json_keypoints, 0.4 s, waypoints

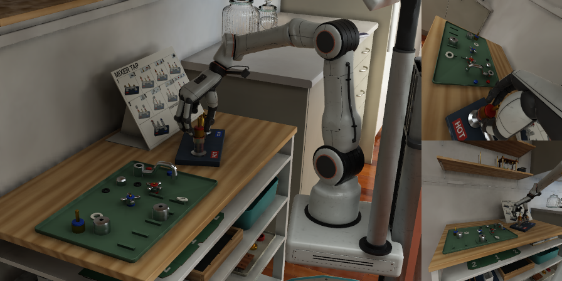R 520 -160 116, 1 -2 -100, 77 64 0, 38, tips 22 37 177, 34 96 178, 9 96 178, -14 57 94, -30 56 84. Base. Camera 106 1601 857, 19 -90 -40, -98 -21 1
{"arm": {"points": [519.2, -158.0, 235.9, 498.3, -178.4, 116.0, 542.7, -141.4, 115.9], "thumb": [21.7, 36.6, 177.1], "index": [33.9, 95.5, 178.1], "middle": [8.7, 95.8, 177.7], "ring": [-14.1, 57.3, 93.9], "little": [-30.3, 55.6, 84.3]}, "base": [0.0, 0.0, 0.000]}

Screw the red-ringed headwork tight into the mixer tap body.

{"arm": {"points": [521.3, -158.5, 235.4, 516.0, -187.2, 115.5, 526.0, -130.8, 115.2], "thumb": [21.6, 36.8, 177.1], "middle": [8.7, 95.5, 178.4], "ring": [-13.7, 57.6, 94.1], "little": [-30.0, 55.5, 84.3]}, "base": [0.0, 0.1, 0.000]}
